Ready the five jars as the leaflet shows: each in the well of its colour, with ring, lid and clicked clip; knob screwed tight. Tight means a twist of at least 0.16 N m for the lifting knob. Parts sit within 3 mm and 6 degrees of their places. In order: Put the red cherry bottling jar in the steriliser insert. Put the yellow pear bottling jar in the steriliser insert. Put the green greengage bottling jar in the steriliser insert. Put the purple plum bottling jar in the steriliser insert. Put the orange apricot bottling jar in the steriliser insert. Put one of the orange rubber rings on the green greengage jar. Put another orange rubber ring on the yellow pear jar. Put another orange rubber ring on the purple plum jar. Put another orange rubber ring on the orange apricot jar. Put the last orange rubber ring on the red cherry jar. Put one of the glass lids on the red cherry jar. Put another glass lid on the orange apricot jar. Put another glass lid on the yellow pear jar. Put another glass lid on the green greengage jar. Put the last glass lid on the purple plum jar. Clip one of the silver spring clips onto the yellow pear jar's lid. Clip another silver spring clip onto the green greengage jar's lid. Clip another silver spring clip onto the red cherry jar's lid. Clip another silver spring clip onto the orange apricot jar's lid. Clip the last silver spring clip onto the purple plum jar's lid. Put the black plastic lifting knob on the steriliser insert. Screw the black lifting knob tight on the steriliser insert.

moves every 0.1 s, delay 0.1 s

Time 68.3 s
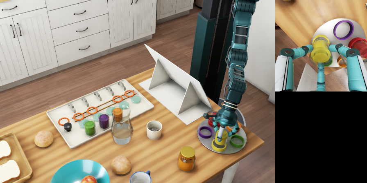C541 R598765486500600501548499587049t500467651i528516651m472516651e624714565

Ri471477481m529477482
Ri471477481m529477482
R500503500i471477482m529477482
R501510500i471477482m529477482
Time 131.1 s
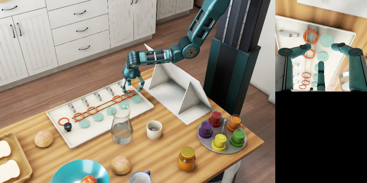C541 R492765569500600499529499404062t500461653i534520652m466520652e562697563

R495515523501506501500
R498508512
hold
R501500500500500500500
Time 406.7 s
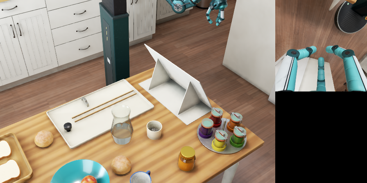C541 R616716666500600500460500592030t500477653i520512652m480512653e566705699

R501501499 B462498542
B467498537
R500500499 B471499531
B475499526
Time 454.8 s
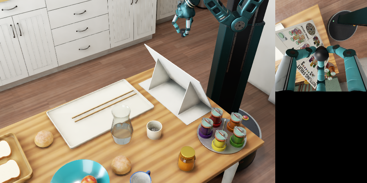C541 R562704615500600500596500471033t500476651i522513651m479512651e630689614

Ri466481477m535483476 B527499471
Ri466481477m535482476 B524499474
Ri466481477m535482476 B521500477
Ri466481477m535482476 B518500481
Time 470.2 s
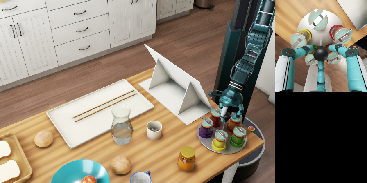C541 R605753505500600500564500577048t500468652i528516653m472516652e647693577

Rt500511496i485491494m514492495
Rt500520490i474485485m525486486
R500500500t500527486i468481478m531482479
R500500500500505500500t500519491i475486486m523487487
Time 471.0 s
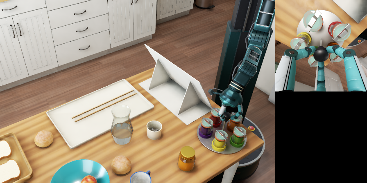C541 R605753505501600500582499558033t500475651i522512652m478512651e647692575

R501500500500556500500t500524488i470482480m529483482
R501500500501557500500t500526486i467481477m531482478
R501499500501557500500
R501499500501556500500
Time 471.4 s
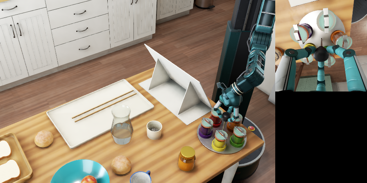C541 R605754505501600500598499482033t500475651i521512651m479512651e645688563

R501499500501556500500
R501499500501556500500
R501499499500556500500
R501499499500556500500
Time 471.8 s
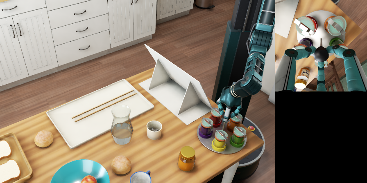C541 R605754505500600500562500421033t500476651i521512651m479512651e639679549

R500499499500556499500
R500499499500556499500
R500499499500556500500
R500499499500556500500
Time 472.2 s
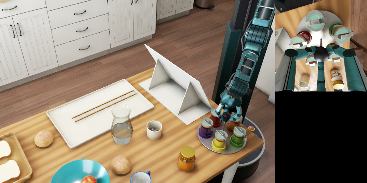C541 R605754505500600500474500403033t500476651i521512651m479512651e629669541

R500499499500556500500
R500499499500556500500
R500499499499557500500
R500499500499557500500
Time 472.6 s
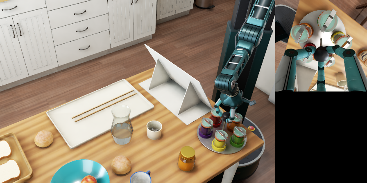C541 R605754505500600501417500445033t500476651i521512651m478512651e624672547

R500499500499556500500
R500499500500556499500
R500499500500556499500
R500499500500556500500
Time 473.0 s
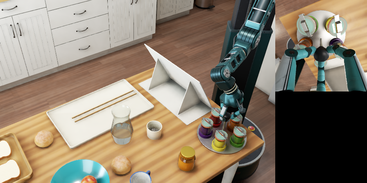C541 R605754505500600501406500534033t500476651i522512651m478512651e629683561

R500499500500556501500
R500499500500556501500
R500499501500556500500
R500499501499553500500
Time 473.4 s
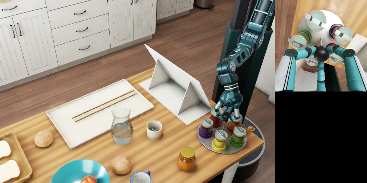C541 R605754505500600501461499592033t500476650i522512651m478512651e639690572

R500499501499545501500
R501498500500534501500
R501498500500518500500
hold
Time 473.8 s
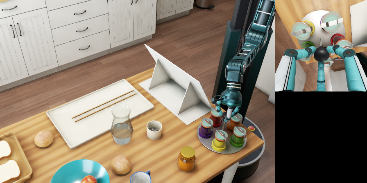C541 R605754505500600500526500597033t500476650i522513651m478512651e645692577

Rt500524488i467480477
Rt500520491i471483482m527484483
Rt500516493i476485486m523487487
hold
R501497501i476485486
hold
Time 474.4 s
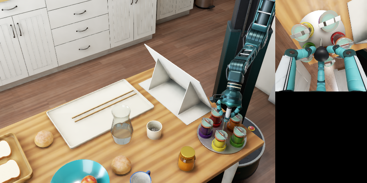C541 R605754505500600500530500595033t500476651i522513652m478513651e646693577

Rt500519492i473484484m525485485
Rt500522490i470482480m529483482
Rt500524488i467480477m532482479
Rt500522489i469482480m530483481
Rt500510496i485491493m514492493
Rt500499500i500500501m500500501
Rt500499500i501500500m499500500
Rt500498500i501501500m499501500
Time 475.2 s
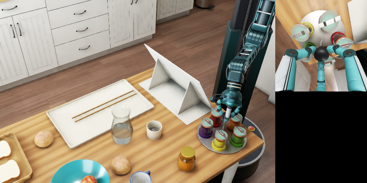C541 R605753505500600500530500595034t500476651i522513652m478513651e646693578

Rt500498500i501501499m499501499
Rt500497499i502501499m497502499
Ri502501499
R500500500t500499500m498501500
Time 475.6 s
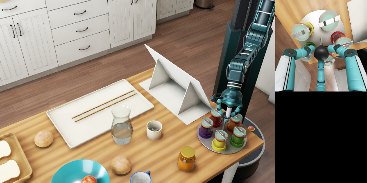C541 R605753505500600500530500595040t500472651i525514652m476514651e646693578

Rt500498501i502501500m498501501
Rt500498501
R500500500500489500500t500498501i502501501m498501501
R500501500500475500500t500498501
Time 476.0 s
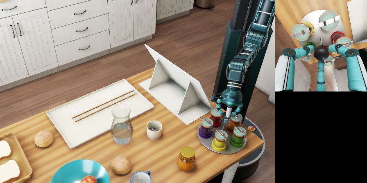C541 R605753505500600500530500595045t500469652i527516652m473516652e646693578

R500501500500461500500
R499501500500450500500
R499500500500445500500
R499499499499444499500
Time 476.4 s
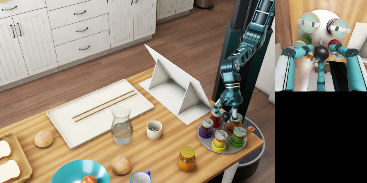C541 R605753505500600501468499595048t500468653i528516653m472516652e641691575

R499499499500444499500
R499500499500444499500
R500500500500444500500
R500499500500444500500
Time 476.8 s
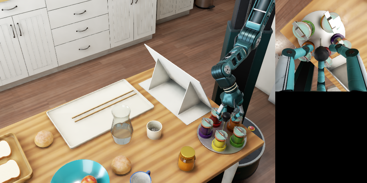C541 R605753505500600500414500550048t500468653i528516653m472516652e631685564

R500499500500444500500
R500499499501444500500
R500500499501444500500
R501499499501444500500
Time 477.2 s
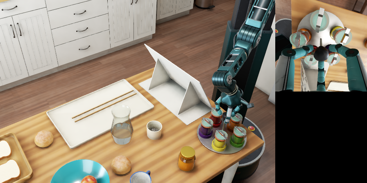C541 R605753505500600499408500461048t500468653i528516653m472516652e625675551

R501499500500444500500
R501499500500444500500
R500500500500444500500
R500500499500444501500
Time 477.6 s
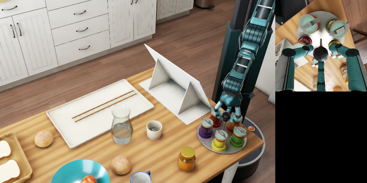C541 R605753505501600500466500406048t500468653i528516653m472516652e627669542

R500500500500444501500
R501500500500444501500
R501501500500444501500
R501501500500444500500
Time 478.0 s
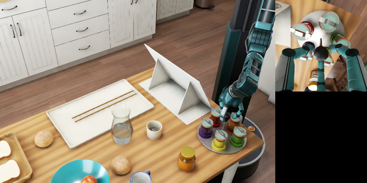C541 R605753505501600500546500411048t500468653i528516653m472516652e636676547

R501500501500444500500
R500500501499444500500
R500500501499444500500
R500500500499444500500
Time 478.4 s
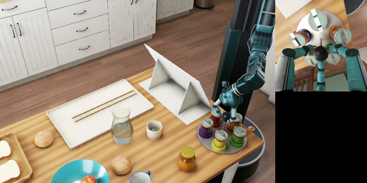C541 R605753505501600501596499474048t500468653i528516653m472516652e644686560

R501501500499444500500
R500501500499444500500
R500500500498450500500
R500500500498458500500
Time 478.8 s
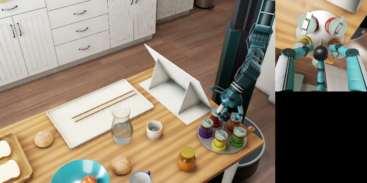C541 R605753505500600501585499553048t500468653i528516653m472516652e647691572

R500500500499473500500
R499500500499489500500
hold
hold
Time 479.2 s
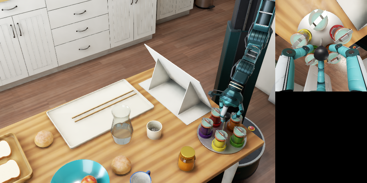C541 R605753505500600500564500577048t500468653i528516653m472516652e647693577

R500500500500500500500
hold
Rt500504500i496498500m503498500
Rt500510500i491495500m508496500
Rt500505498i494497498m505497498
Rt500501500i499499500m500500501
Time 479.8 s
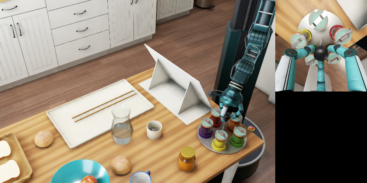C541 R605753505500600500564500577038t500473653i524514653m476514652e647693577

Rt500507498i492496497m506496498
Rt500519493i478487489m521488490
Rt500526488i469482481m530483482
Rt500521490i474485485m525486486
R501499500500504500500
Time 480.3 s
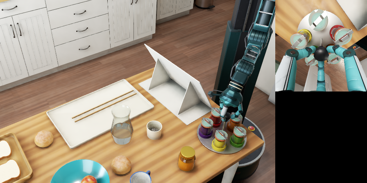C541 R605753505500600500564500577033t500476652i522513652m478513652e647693577

R501499500500518500500i474485485
R501499501501533500500t500521490i473485484m525485485
R501499501501545499500t500524488i470483481m529484482
R502499500500553500500t500527486i467481478m532482479
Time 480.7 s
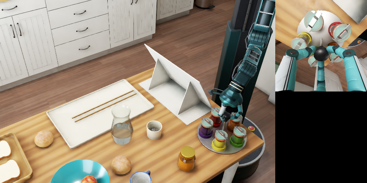C541 R605753505500600500576500565033t500476652i522513652m478513652e648692575

R502499500500557501500t500529484i465480475m534481476
R502499500501557500500m534481477
R502499500501557500500
R502499500501557500500i465480476
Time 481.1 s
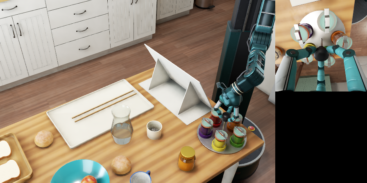C541 R605753505501600499599499484033t500476652i522512652m478513652e645688564

R502499499501556500500
R501499499501556499500
R501499499500557499500
R501499499500557500500
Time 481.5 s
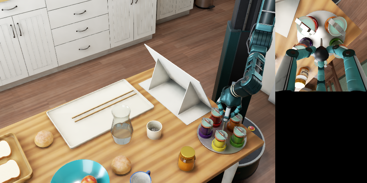C541 R605753505500600500564500423032t500476652i522512652m478513652e639679550

R501499499501557499500
R501499499501557499500
R501499499500557499500
R500499499500556499500
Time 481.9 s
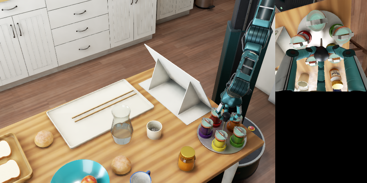C541 R605753505500600500476500403032t500477652i522512652m478513652e629670542

R500499499500556499500
R500499499500557500500
R500499499500557500500
R500499499499556500500
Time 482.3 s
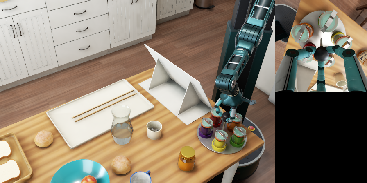C541 R605753505499600500412500452032t500477652i522512652m478513652e625672547

R499499500499556500500
R499499500500556500500
R500499500500556500500
R500499500500556500500
